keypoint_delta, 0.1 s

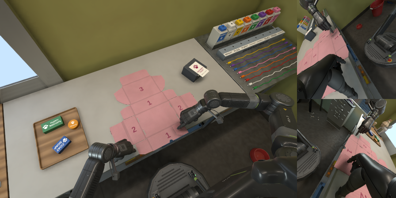R 251 835 313, 3 100 1, -91 3 -42, 69, tips 15 -12 123, 15 100 125, 6 43 74, -10 40 66, -22 39 60. L -85 838 140, -12 99 -7, -87 -14 -48, 69, tips 15 12 123, 16 -101 125, 6 -44 75, -10 -40 66, -21 -39 60. Base. Camera 859, 3 87 49, 100 -4 0

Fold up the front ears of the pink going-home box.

R500506500492498496519500508t500500500i501492502m500500500r500500500l500500500 L506505504496499497504500502t500500500i499495499m500500500r500500500l501500499 B500500500
